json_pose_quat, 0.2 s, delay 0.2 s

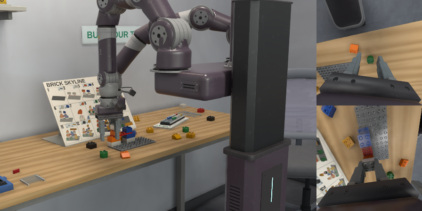R 482 95 871, -1 -1 -100, -100 1 1, 31. L 353 219 872, 1 0 -100, 37 93 0, 47. Base. Camera -775 1046 1261, 71 -68 -19, -69 -72 -1
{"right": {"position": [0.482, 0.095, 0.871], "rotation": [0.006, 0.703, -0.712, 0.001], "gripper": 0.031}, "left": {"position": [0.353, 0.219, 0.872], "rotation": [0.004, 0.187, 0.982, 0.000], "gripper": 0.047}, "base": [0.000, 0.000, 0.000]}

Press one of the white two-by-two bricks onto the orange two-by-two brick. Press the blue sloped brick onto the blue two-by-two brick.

{"right": {"position": [0.482, 0.095, 0.864], "gripper": 0.000}, "left": {"position": [0.352, 0.219, 0.872]}}
